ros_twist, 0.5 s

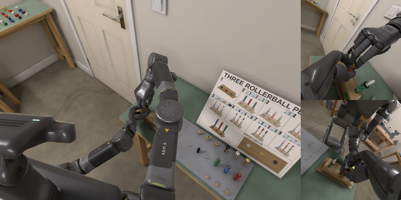R 539 -47 101, -1 0 -100, -92 40 1, 17, tips 15 31 125, 24 63 125, 6 62 125, -10 40 66, -22 39 60. L 536 -47 59, 73 -61 -32, -64 -77 0, 9, tips 15 -35 125, 24 -58 125, 6 -60 125, -10 -43 56, -22 -42 51. Base. Camera 17 -259 868, 57 21 -79, 29 -96 -5

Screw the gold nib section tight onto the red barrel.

right_twist: {linear: {x: 0.000, y: 0.000, z: -0.002}, angular: {x: -0.01, y: 0.00, z: -0.37}}
right_gripper: {position: 0.006}
right_thumb: {thumb_x: 0.000, thumb_y: -0.001, thumb_z: -0.002}
right_index: {index_x: 0.000, index_y: -0.010, index_z: 0.000}
right_middle: {middle_x: -0.001, middle_y: -0.013, middle_z: 0.000}
right_ring: {ring_x: 0.000, ring_y: 0.000, ring_z: 0.000}
right_little: {little_x: 0.000, little_y: 0.000, little_z: 0.000}
left_twist: {linear: {x: 0.000, y: 0.000, z: 0.000}, angular: {x: 0.00, y: 0.00, z: 0.00}}
left_gripper: {position: 0.000}
left_thumb: {thumb_x: 0.000, thumb_y: 0.000, thumb_z: 0.000}
left_index: {index_x: 0.000, index_y: 0.000, index_z: 0.000}
left_middle: {middle_x: 0.000, middle_y: 0.000, middle_z: 0.000}
left_ring: {ring_x: 0.000, ring_y: 0.000, ring_z: 0.000}
left_little: {little_x: 0.000, little_y: 0.000, little_z: 0.000}
cmd_vel: {linear: {x: 0.000, y: 0.000}, angular: {z: 0.000}}
